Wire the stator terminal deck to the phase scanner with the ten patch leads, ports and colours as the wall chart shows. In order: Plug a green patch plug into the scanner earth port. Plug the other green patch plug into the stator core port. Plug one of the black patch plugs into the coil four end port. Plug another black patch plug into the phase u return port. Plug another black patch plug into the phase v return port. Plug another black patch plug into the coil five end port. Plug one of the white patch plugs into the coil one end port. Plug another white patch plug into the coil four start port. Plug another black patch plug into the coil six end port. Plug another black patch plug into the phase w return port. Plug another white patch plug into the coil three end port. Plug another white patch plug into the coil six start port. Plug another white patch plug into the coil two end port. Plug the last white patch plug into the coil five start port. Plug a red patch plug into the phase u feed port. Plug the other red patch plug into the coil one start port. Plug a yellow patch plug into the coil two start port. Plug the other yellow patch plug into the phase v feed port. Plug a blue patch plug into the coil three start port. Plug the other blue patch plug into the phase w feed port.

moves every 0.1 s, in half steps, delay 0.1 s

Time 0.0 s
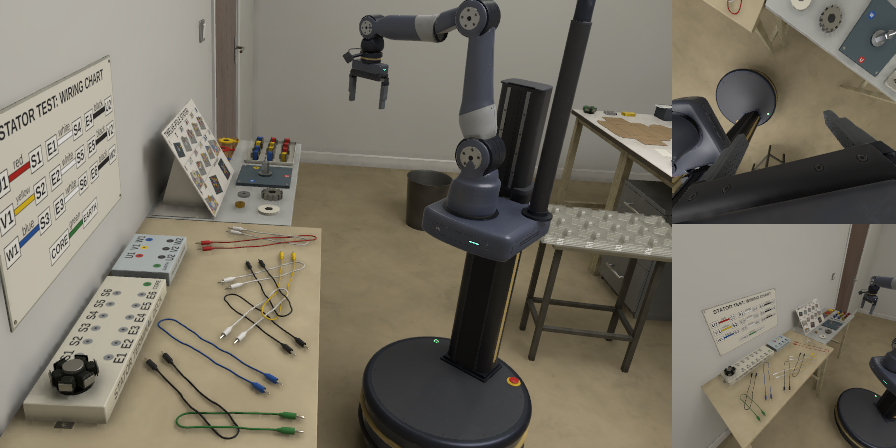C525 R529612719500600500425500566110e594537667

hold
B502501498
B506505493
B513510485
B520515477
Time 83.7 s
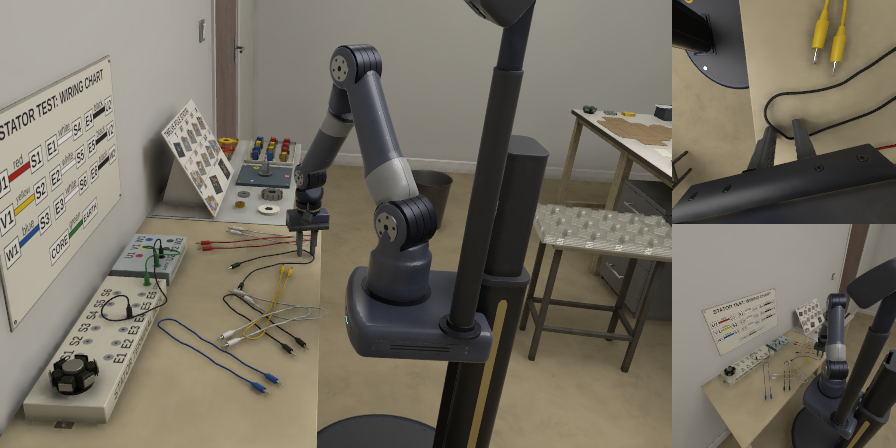C525 R490697620500600500404500472025e513562594

R500498500
R500490500
R500478500
R500462498
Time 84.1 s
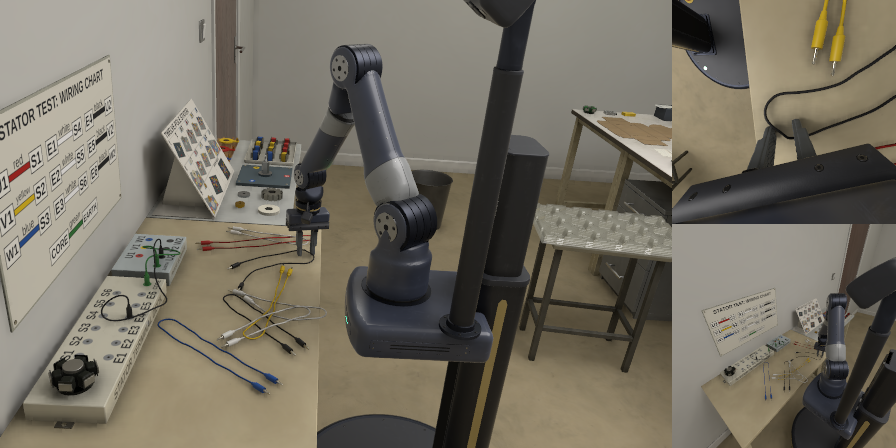C525 R490697620500600500404500472025e513561593

R500452500
R502468500
hold
R500500500
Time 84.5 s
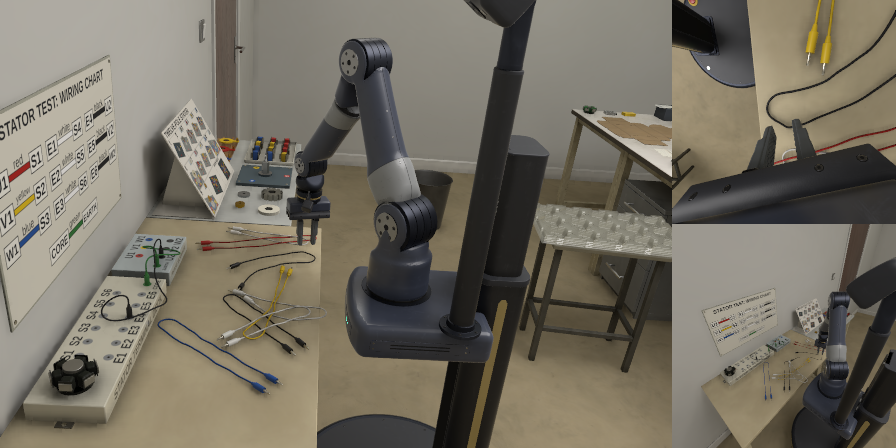C525 R490688620500600500404500472025e518557588

hold
hold
R492494496500508500500
R482488494498518502500
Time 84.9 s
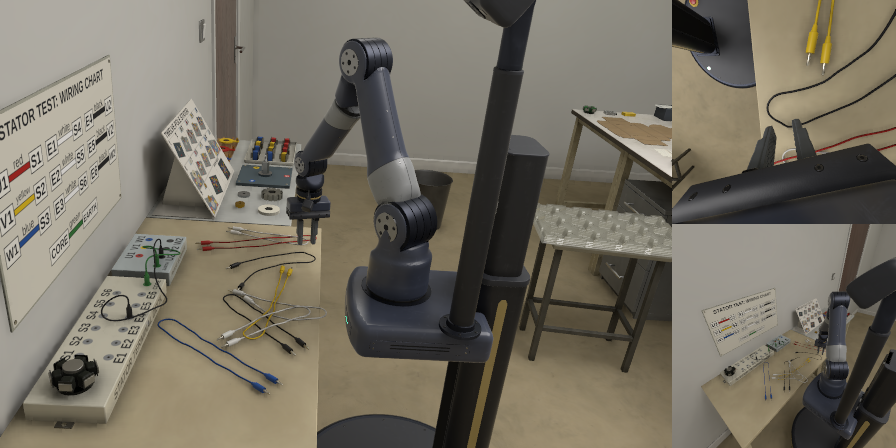C525 R490688620500600500404500472025e518557588

R478484492494532504500
R478486492492548504500
R480488492490560506500
R480490492488568506500
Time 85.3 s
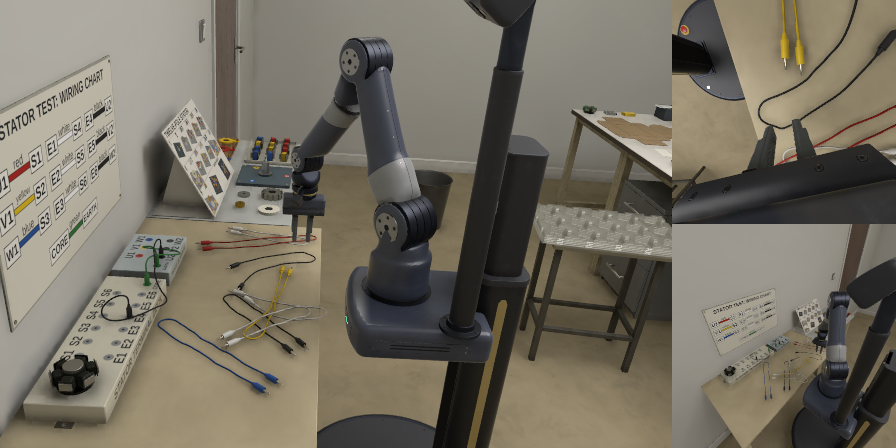C525 R485685619497600496400497496025e518556586

R482490494486570504500
R482492494484568502500
R482492492484568502500
R482492492484568500500
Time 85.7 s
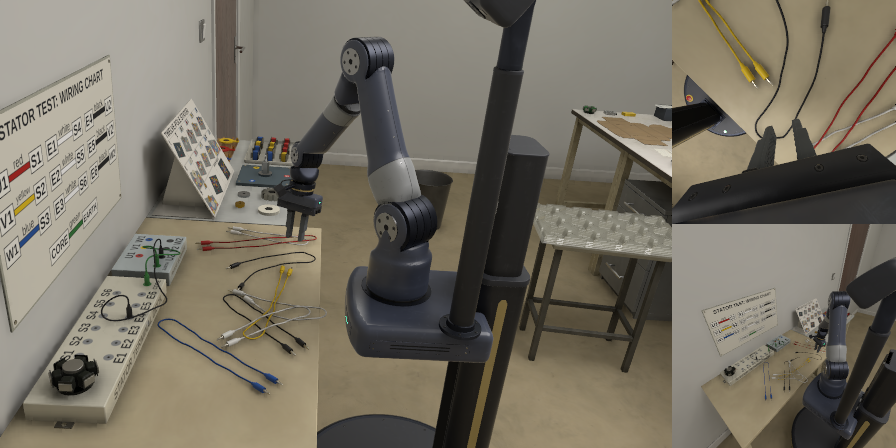C525 R481683617490599489412497547025e518556587

R484492494482568498500
R482494494480568498500
R482494492478568496500
R482494492476566496500
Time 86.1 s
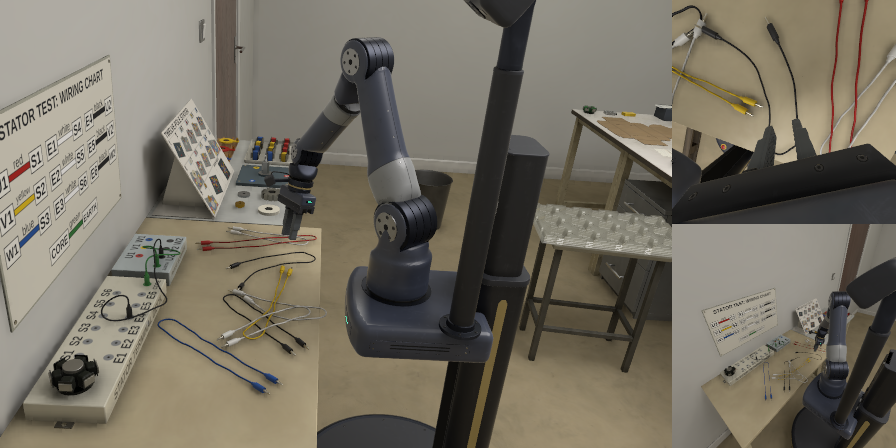C525 R477682616484597482448507585025e518557588

R482494494476566494500
R482496492476566492500
R482496492476564492500
R480496492474564492500
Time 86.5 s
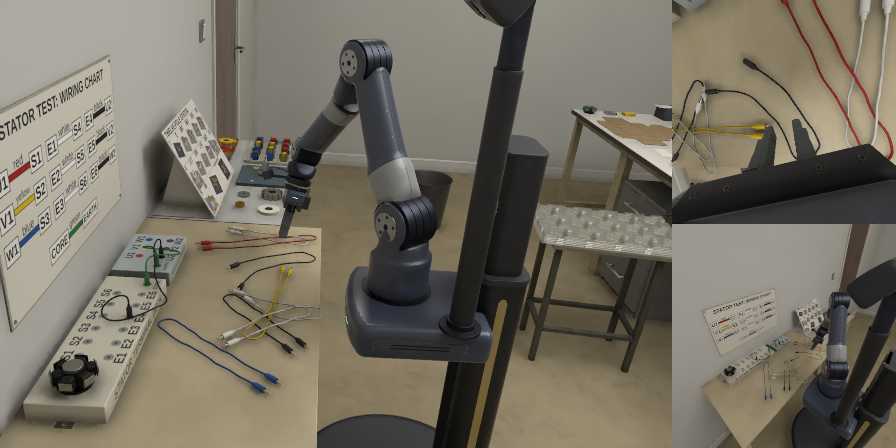C525 R473681614478594476490523597025e518558590

R480496492472566490500
R482498494470564488500
R482498494468562486500
R482498492468562486500
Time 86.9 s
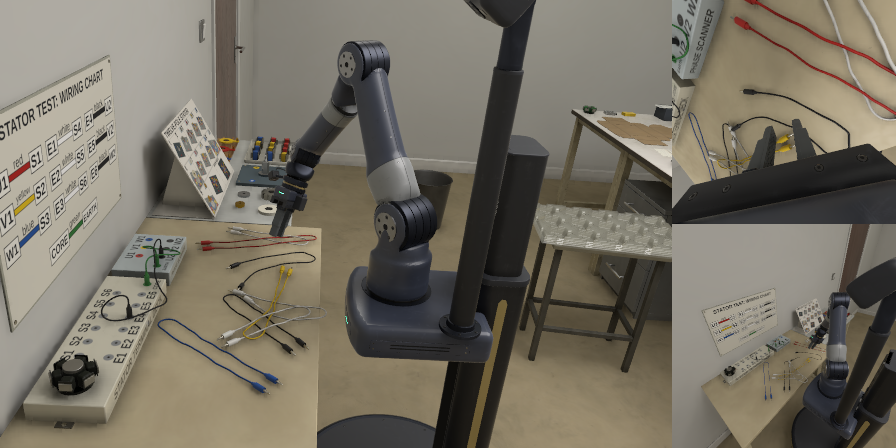C525 R469680613471591469539540583025e516559592

R482500492468562486500
R482500494468560484500
R482500494466558482500
R482502492464558482500
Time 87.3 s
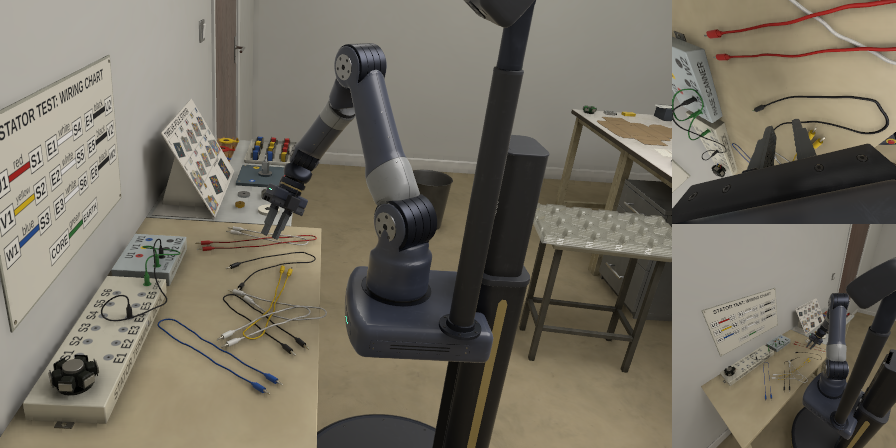C525 R465680611465586463575550543025e515561595

R482502492462558480500
R482502492462556480500
R482504494462556478500
R484504494462554478500
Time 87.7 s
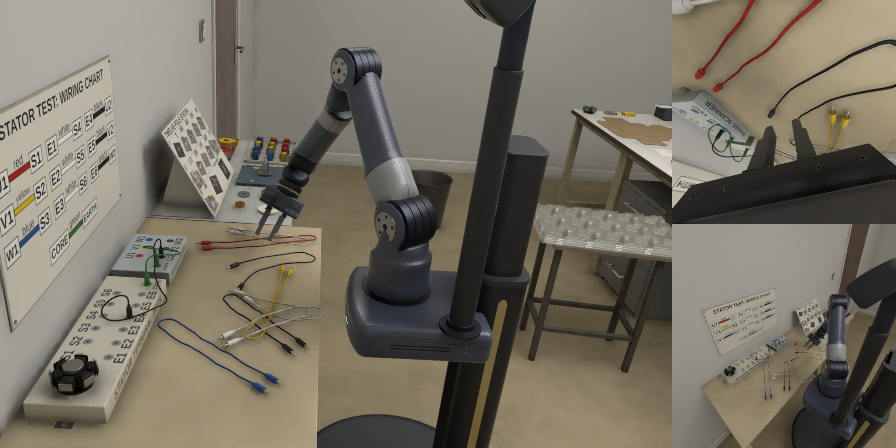C525 R461681609460580456591541493025e513564598

R482506492462550478500
R482510492462546478500
R482512492468538482500
R484512494478528488500
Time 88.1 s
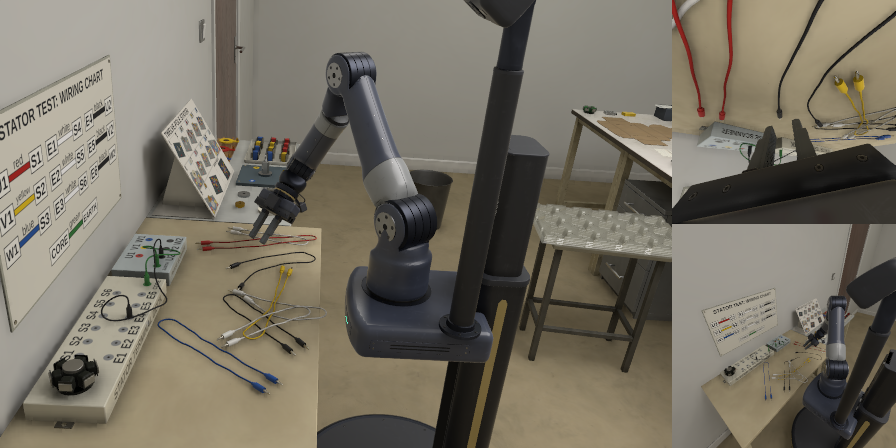C525 R457682608455574451584517448025e510568602

R486512494488516492500
R488512496494508496500
R492508498
R498504500
